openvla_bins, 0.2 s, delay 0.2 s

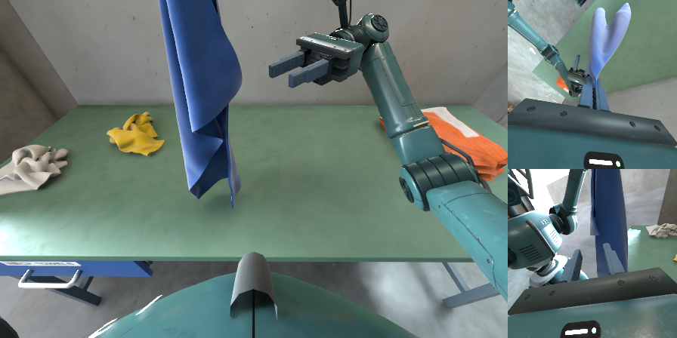R 52 -158 329, -81 49 -31, -57 -58 58, 40. L -76 -299 175, 37 61 70, -61 -41 68, 3. Base. Head 0 45. Camera 1286, 0 -71 -71

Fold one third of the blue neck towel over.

117 133 122 128 119 119 93 128 128 128 128 128 128 0 128 128 128 128 128
